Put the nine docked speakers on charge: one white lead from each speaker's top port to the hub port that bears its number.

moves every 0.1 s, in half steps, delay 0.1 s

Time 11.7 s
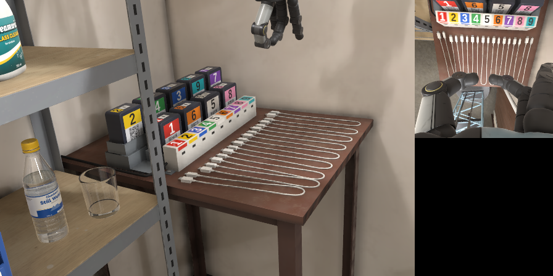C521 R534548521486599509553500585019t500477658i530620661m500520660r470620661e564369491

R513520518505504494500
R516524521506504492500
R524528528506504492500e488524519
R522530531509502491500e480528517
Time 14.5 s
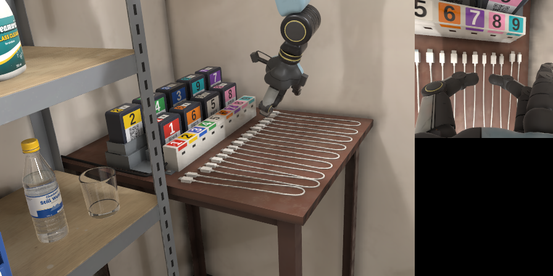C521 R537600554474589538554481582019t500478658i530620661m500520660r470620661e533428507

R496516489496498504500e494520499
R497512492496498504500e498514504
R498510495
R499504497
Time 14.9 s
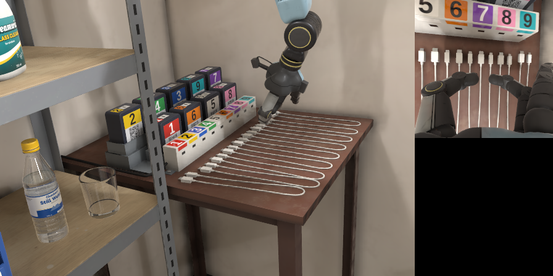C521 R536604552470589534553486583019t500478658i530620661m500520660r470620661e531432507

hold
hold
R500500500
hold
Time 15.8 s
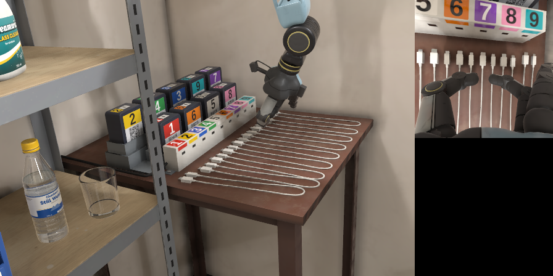C521 R533609553469589533552487584019t500478658i530620661m500520660r470620661e531438509

R487532507e492532498
R495524502e496526500
R494512504e496512498
R490508506e498510499
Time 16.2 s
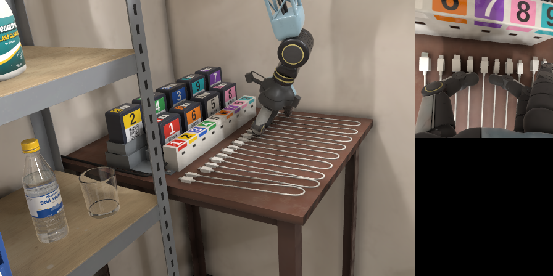C521 R531615554469589533552487584018t500479657i530620661m500520660r470620661e531442509

R489506508t500499502e498508499
R494506504500500500500e498504499
Rt500498503
Rt500497503
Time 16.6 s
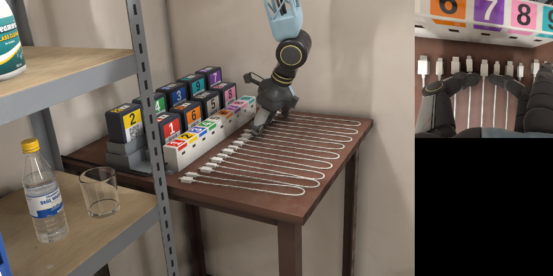C521 R529615555469589532552488585017t500480656i530620661m500520660r470620661e531443510

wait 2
Rt500496503
Rt500496504
Rt500495504
hold
Rt500495504
hold
Rt500495504
hold
Rt500494504
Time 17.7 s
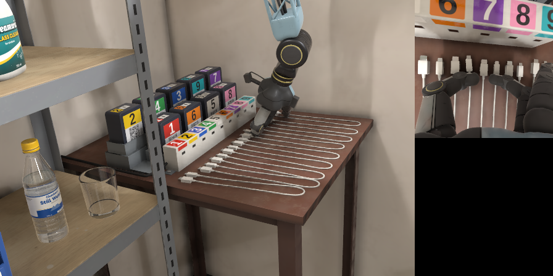C521 R530615556469589532552488585018t500479657i530620661m500520660r470620661e531442510

Rt500499502m500498500
Rt500504501m500495500
hold
Rm500495500
Rt500503501m500495500
Rt500503501m500495500
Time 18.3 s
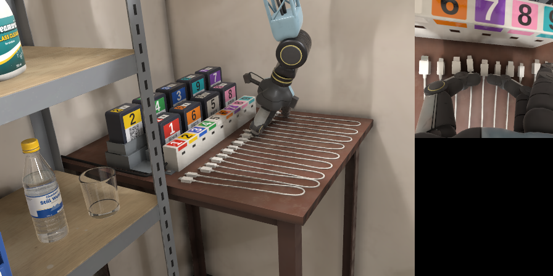C521 R529615555469589532552488585010t500482657i530620661m500515660r470620661e531442510

Rt500502499i500504497m500494497r500504497
Rt500509495i500501499m500484490r500501499
Rt500515491i500496503m500475483r500496503
Rt500516491i500492506m500473482r500492506
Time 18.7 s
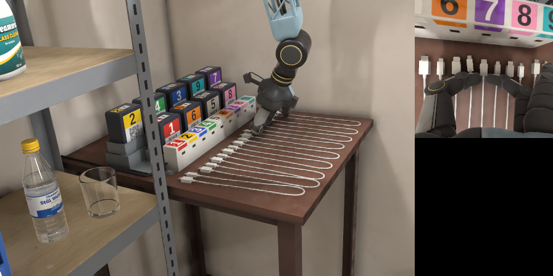C521 R529615555469589532552488584009t500482657i530622660m500514661r470622660e531442510

Ri500492506r500492506
Ri500492506r500492506
Ri500492505r500492505
Ri500492505r500492505
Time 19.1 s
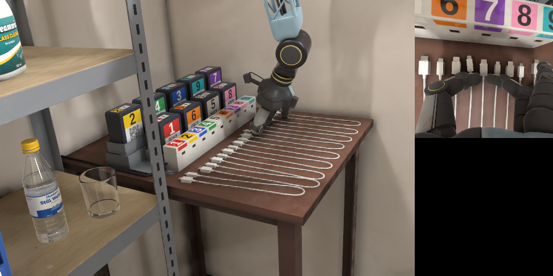C521 R529615555469589533552487584008t500483657i530612667m500514661r470613666e531442509

Ri500492505r500492505
Ri500492505r500492505
R500504500i500492504r500492505
R501496498
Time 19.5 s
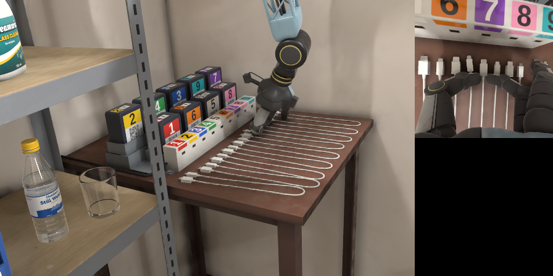C521 R529615555469589533552487584008t500483658i530602673m500514661r470611668e530443509

R503484499501500498500t500517490r500492505
R500474500502502487500i500496502m500473482r500492505
R496468503505504476500r500492504
R491464504505506467500
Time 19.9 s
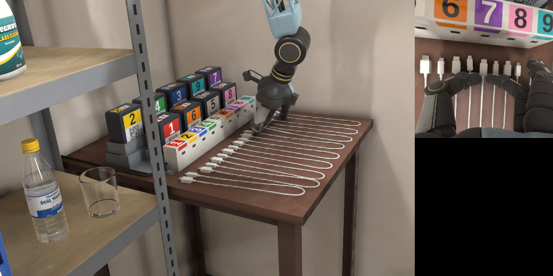C521 R530612555474590534552483584008t500482659i530597675m500513661r470603673e526438503

R488466505503506463500
R485462513496508462500r500495502
R484464514489510463500
R483464516479510470500
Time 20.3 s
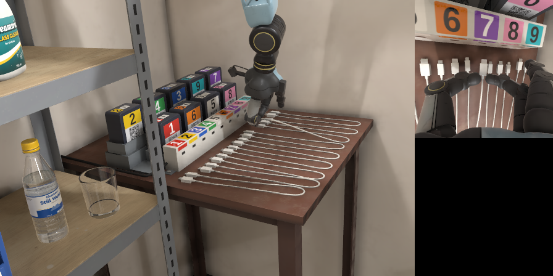C521 R528606557495593536550472582008t500482659i530595677m500513661r470597675e520433494

R485468517474510476500
R485470521468508484500e589472591
R481478520463506488500e590494592
R476484517465504494500
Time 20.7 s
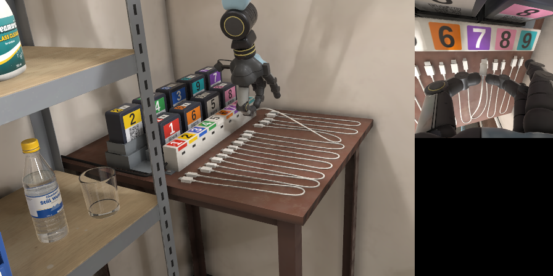C521 R525599560514597517551478583008t500482659i530595677m500513661r470594676e535426509

R475490519473504496500
R476490517484502501500
R478488513494500508500
R480488513500498513500
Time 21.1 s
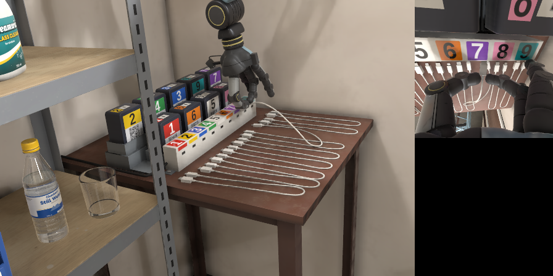C521 R521597563517599502552490585008t500482659i530595677m500513661r470594676e544428517

R484492510504498515500
R487496509504500513500
R487498507505500512500
R494498504
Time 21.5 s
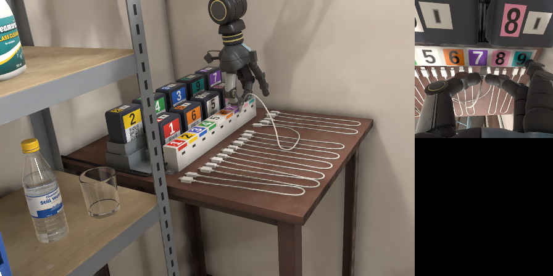C521 R517595565507600504552493585008t500481660i530595677m500512660r470594676e547425519

hold
R506498496503500504500t500519487m500475483
R520496492504498506500
R529496490513498513500t500520487m500473482
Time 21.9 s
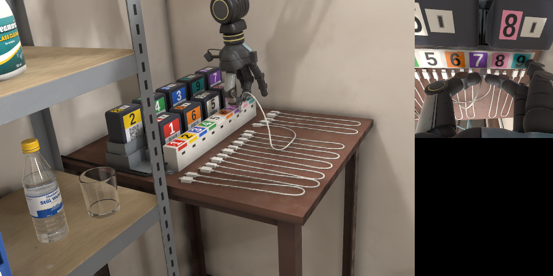C521 R517595565504600506552493585007t500481660i530595677m500512660r470594676e549423520

R531500491521498521500
R528502489527498527500
R530502495528496529500
R530502497527496531500
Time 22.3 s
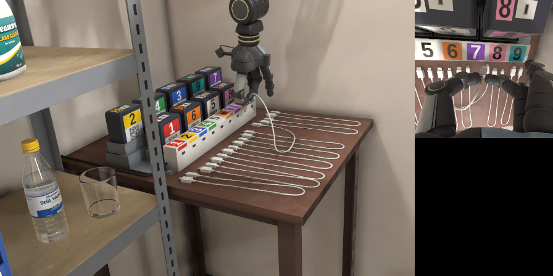C521 R523595564489597520552488585007t500481661i530595677m500512660r470594676e549418518

R532502503526496533500e520512519
R530504502524494532500e525522526
R530508502524494532500e536536536
R531510504523494534500
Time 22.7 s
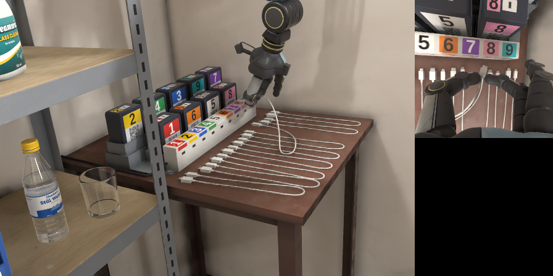C521 R528595564470589534552485584007t500481661i530595677m500512660r470594676e553420521

R530510506522496538500
R529512505519494538500
R526516502517494538500
R523520503517494538500
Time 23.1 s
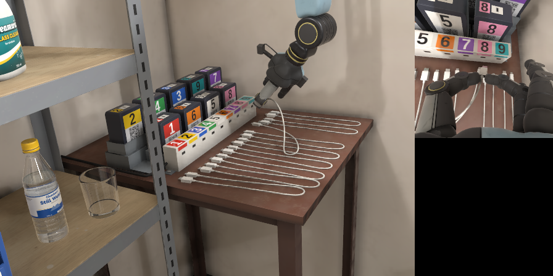C521 R534597565447572545552486584007t500481661i530595677m500512660r470594676e568434534

R521522502516496539500e572598545
R520526501513496540500
R516528499513496542500
R513532500511496537500
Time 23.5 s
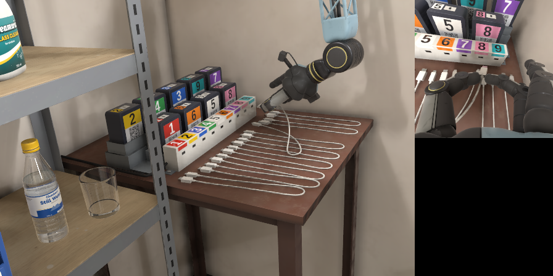C521 R537600566431554549553490584007t500481661i530595677m500512660r470594676e578448540

R514532498509496531500
R508522497505498521500
R505512498
hold
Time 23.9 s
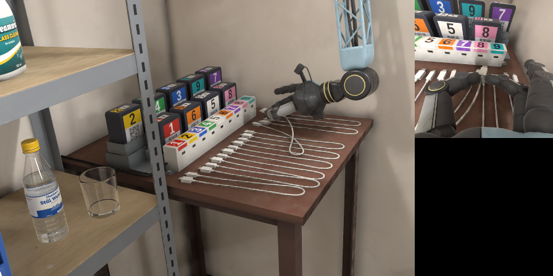C521 R539605566421534550552496585007t500481661i530595677m500512660r470594676e590467543

R500502500
hold
hold
R502502514503500504500
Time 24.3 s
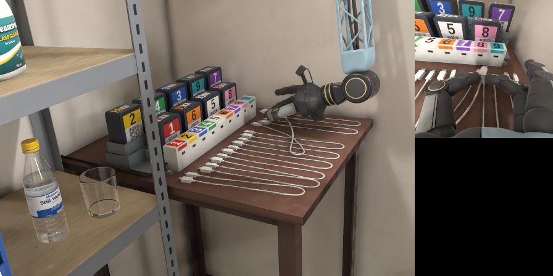C521 R539605566421534550552496585007t500481661i530595677m500512660r470594676e590467543

R503504530505498507500
R502506546506496510500
R497506550506496510500
R488506541505498507500
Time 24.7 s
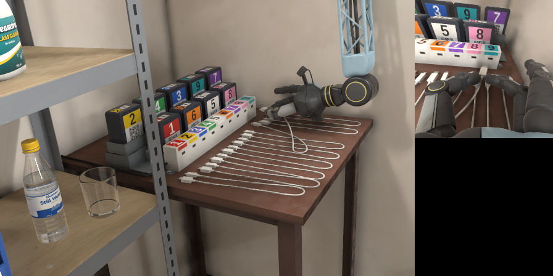C521 R539606574418528550551496586007t500481661i530595677m500512660r470594676e593472544

R481502529
R479500516
R484500510
hold
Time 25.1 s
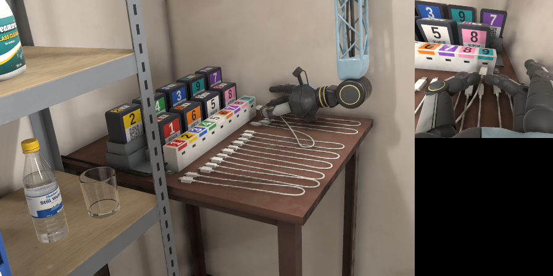C521 R536607578417526550551496586007t500481661i530595677m500512660r470594676e593473543

hold
hold
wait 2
R495498502
R492496503
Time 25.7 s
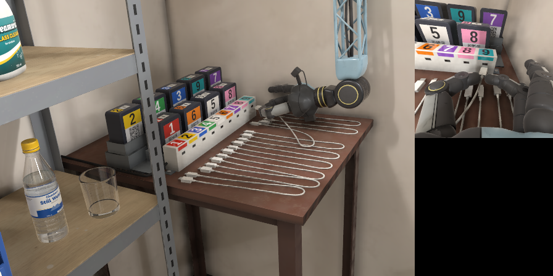C521 R535607578417526550551496586007t500481661i530595677m500512660r470594676e592473543

R491498504
R494500504
R494500504
R494498504
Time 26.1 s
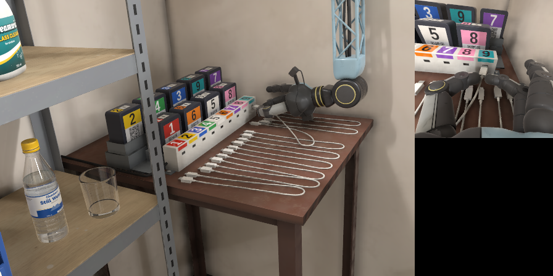C521 R534606579417526550551496586007t500481661i530595677m500512660r470594676e591473543

R493498505
R490498506
R487500507
R486500511
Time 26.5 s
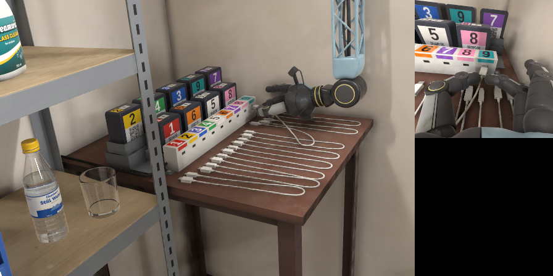C521 R533606579417526550551496586007t500481661i530595677m500511660r470594676e591473543

R483498512
R480498513
R477498515
R476498517
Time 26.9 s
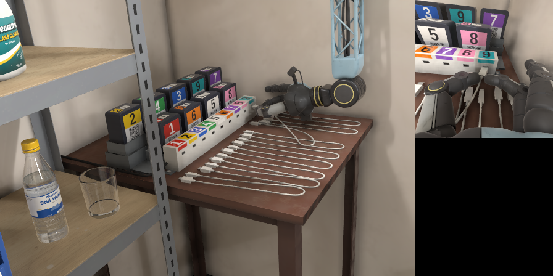C521 R533606579417526550551496586007t500480660i530595677m500511658r470594676e591473543

R475498519
R472498520
R471498523m500475486
R468498524
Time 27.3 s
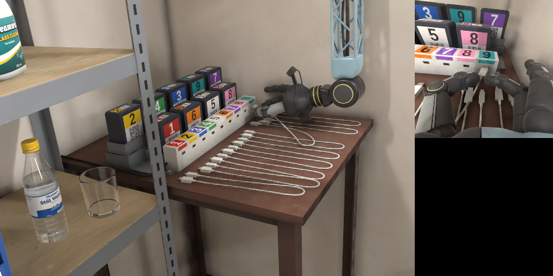C521 R532606579417526549550496586008t500479660i530595677m500510657r470594676e591473543

hold
hold
R477498520
R481498515
R490498511
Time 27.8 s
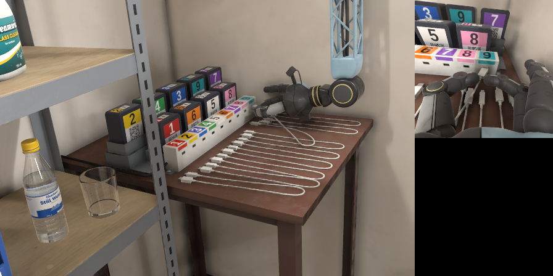C521 R532606579417526549550496586008t500479659i530595677m500510656r470594676e591473543

R497498505
R497498505
hold
hold
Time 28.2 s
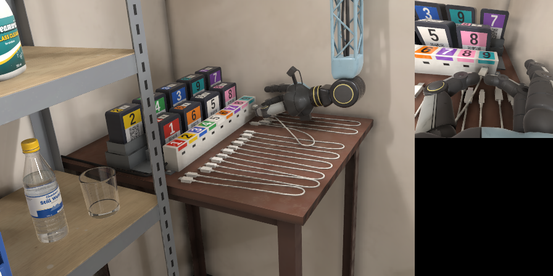C521 R533606579417526550551496586007t500480660i530595677m500510658r470594676e591473543

R493500505i500497500r500495501
hold
Ri500497500r500495501
Ri500495501r500496501
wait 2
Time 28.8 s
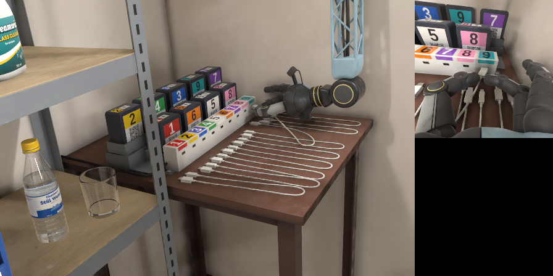C521 R533606579417526550551496586007t500480660i530588678m500510658r470587678e591473543

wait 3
R496498507e492500498
R499498506
R498498508
R500498509
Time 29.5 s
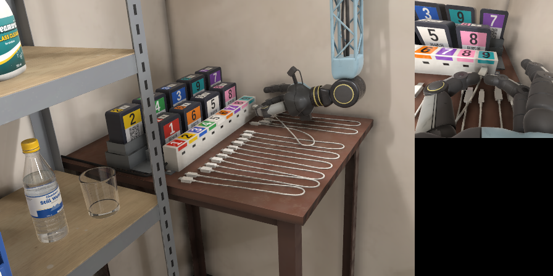C521 R533606579417526550551496586007t500480661i530587678m500510659r470587678e590473543

R499498511
R499500511
R498500513
R497498514
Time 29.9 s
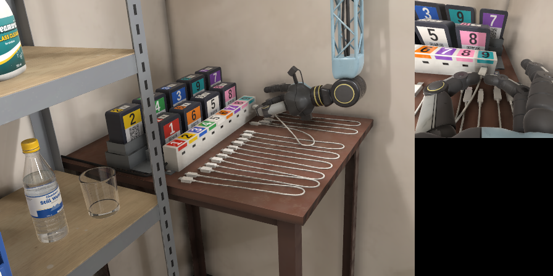C521 R533606580417526550550496586007t500480661i530587678m500510659r470587678e591473543

hold
hold
hold
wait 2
Rt500492502m500510504
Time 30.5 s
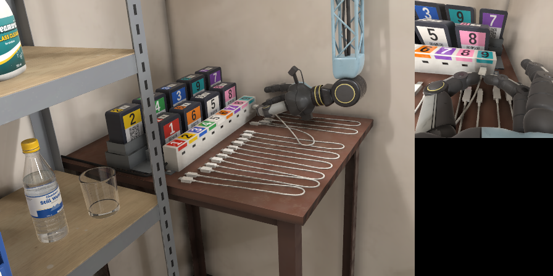C521 R534606580417526549550496586007t500480661i530587678m500510660r470587678e591473543

Rt500482507m500512506
Rt500475509
Rt500473508m500513505
Rt500493503m500510504
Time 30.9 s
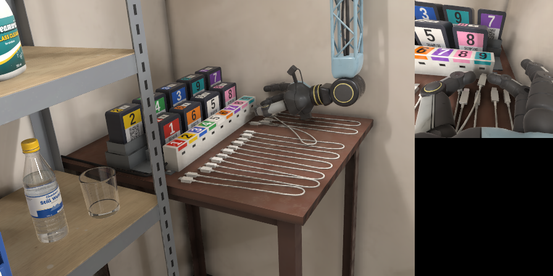C521 R533606582417526550551496586034t500463667i530587678m500520665r470587678e591473543

Rt500505501m500505504
Rt500511499m500501503
Rt500508500m500499503
Rt500498504m500500503
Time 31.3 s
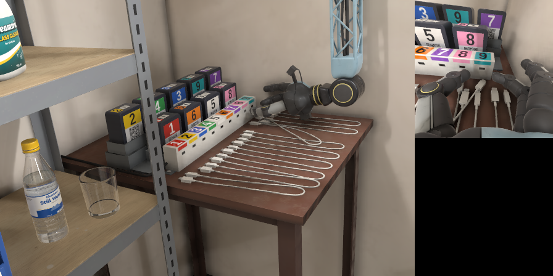C521 R533606582417526550551496586042t500462670i530587678m500527669r470587678e591473543

Rt500493506m500502503
Rt500492505m500503503
Rm500504503
Rm500504503
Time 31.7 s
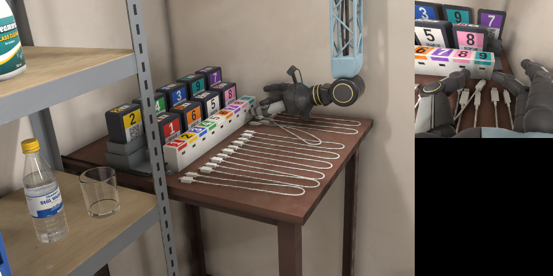C521 R533606582417526550551496586050t500456675i530587678m500529673r470587678e591473543

R501496498496502496500m500504503
R504490493489506486500m500504502
R503484490485508477500m500504502
R502482487481510471500m500503502
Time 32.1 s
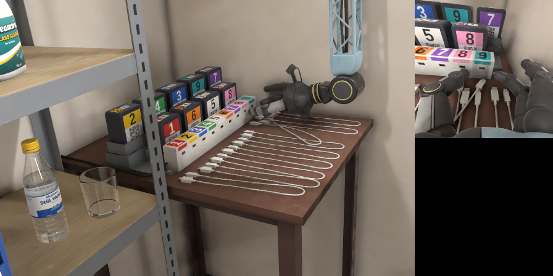C521 R534605581421533551553496585056t500456676i530587678m500534676r470587678e588465543

R501482489478510467500
R503482490477512466500
R503482490477512466500
R504484488477510466500
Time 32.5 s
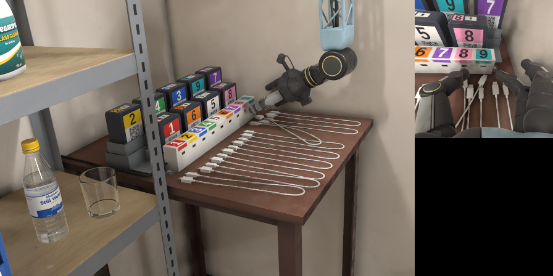C521 R534602579434556550558496581058t500455676i530587678m500537678r470587678e579446540

R503488490477510466500
R503494490479512465500
R502498492479512465500e433444460
R502504492477510466500e436454459
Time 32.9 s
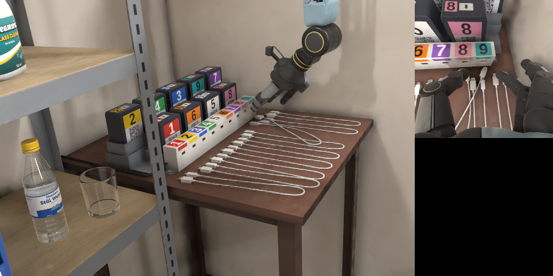C521 R536601577450574545563495578058t500455676i530587678m500537678r470587678e572435536

R502504496480508472500e451470469
R501502498490506484500
hold
hold
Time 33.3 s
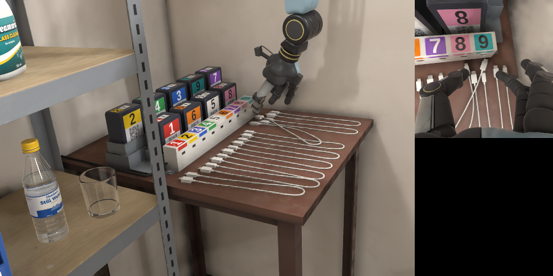C521 R536602576467586538566493574058t500455676i530587678m500537678r470587678e562428530

hold
Rt500510500m500490500
Rt500516500
Rt500516500m500490500
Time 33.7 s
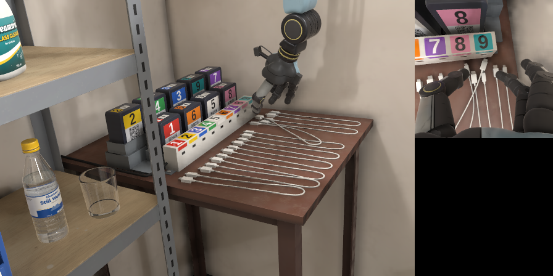C521 R536602576467586538566492574056t500456676i530587678m500536678r470587678e561428529

Rt500514500m500494500
hold
hold
R500500500
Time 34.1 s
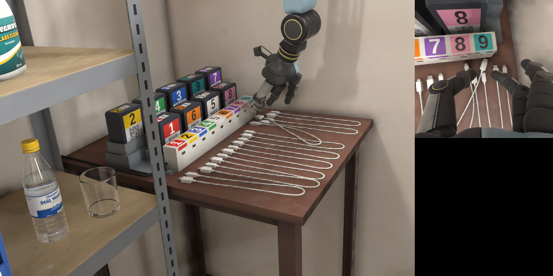C521 R536602576467586538566492574030t500473676i530587678m500525678r470587678e561428529

hold
hold
R490508506490500488500
R480516513480500477500
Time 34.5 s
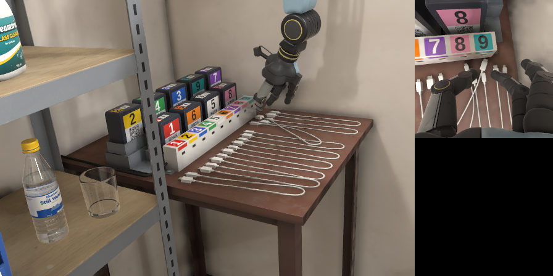C521 R536602576468587538566492574027t500475676i530587678m500525678r470587678e561428529

R472520520475500470500
R475522519476502468500
R481524515481502475500
R485528508488500483500
